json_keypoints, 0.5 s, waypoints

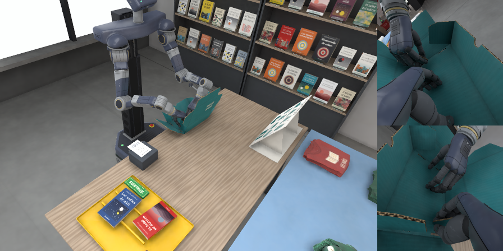R 529 -127 29, 20 -1 -98, 38 92 6, 0, tips 14 40 123, 21 51 125, 3 53 124, -12 55 120, -27 57 108. L 508 15 17, 1 0 -100, -5 100 0, 69, tips 15 -4 125, 21 -88 126, 4 -90 125, -12 -92 122, -28 -93 108. Base. Camera 1273 -1070 1088, -44 61 -66, 77 63 7
{"right": {"points": [505.5, -125.7, 146.9, 525.3, -136.5, 28.6, 533.0, -118.1, 29.9], "thumb": [14.0, 39.7, 122.9], "index": [21.5, 50.9, 124.6], "middle": [3.0, 52.5, 124.5], "ring": [-12.3, 54.7, 120.1], "little": [-27.0, 56.6, 108.3]}, "left": {"points": [507.5, 15.2, 137.0, 506.1, 59.5, 16.8, 510.6, -29.9, 17.1], "thumb": [14.8, -4.5, 124.5], "index": [20.8, -88.1, 125.5], "middle": [4.2, -89.8, 124.8], "ring": [-12.4, -91.8, 121.9], "little": [-28.1, -93.2, 107.8]}, "base": [0.0, 0.0, 0.000]}

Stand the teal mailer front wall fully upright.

{"right": {"points": [505.3, -134.7, 127.5, 525.2, -143.1, 9.0, 532.7, -124.6, 10.7], "thumb": [21.1, 69.6, 107.9], "index": [19.2, 33.5, 116.1], "middle": [4.3, 43.5, 120.3], "ring": [-12.3, 53.8, 120.2], "little": [-28.2, 53.8, 108.5]}, "left": {"points": [506.8, 16.1, 127.0, 504.5, 62.0, 7.1, 509.1, -29.1, 6.9], "thumb": [15.0, -4.3, 124.8], "index": [21.0, -90.0, 125.6], "middle": [4.2, -89.2, 125.5], "ring": [-12.5, -92.2, 122.0], "little": [-27.7, -94.1, 107.7]}, "base": [0.1, 0.1, 0.000]}
